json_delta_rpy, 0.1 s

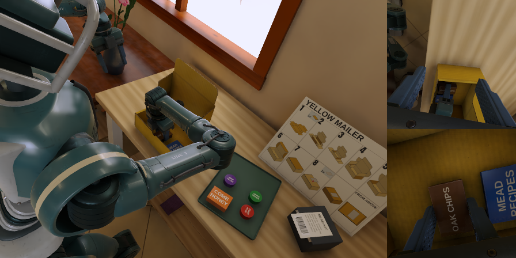R 430 27 28, 21 -1 -98, 1 -100 1, 43. L 374 275 214, 16 -26 -95, 99 0 17, 70. Base. Camera -24 -463 773, 56 42 -71, 73 -66 18

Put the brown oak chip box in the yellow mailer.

{"right": {"grip": 0.49}}
